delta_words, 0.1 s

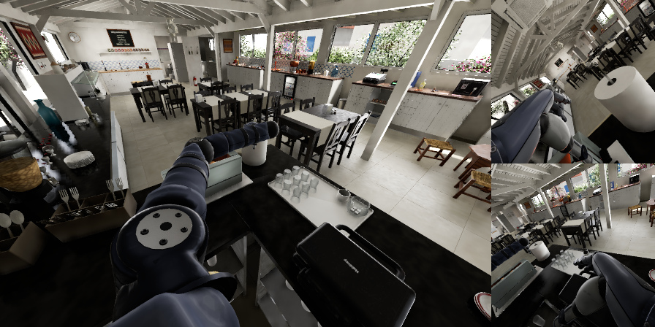R 323 230 62, -65 56 52, 62 -1 78, 96, tips 15 -12 123, 21 106 124, 4 106 125, -13 107 122, -28 104 102. L 25 396 794, -29 87 40, 31 48 -82, 71, tips 15 12 123, 15 -104 124, 7 -43 74, -10 -40 66, -22 -39 59. Camera 689, 0 58 82, 100 0 0

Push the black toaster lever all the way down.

done
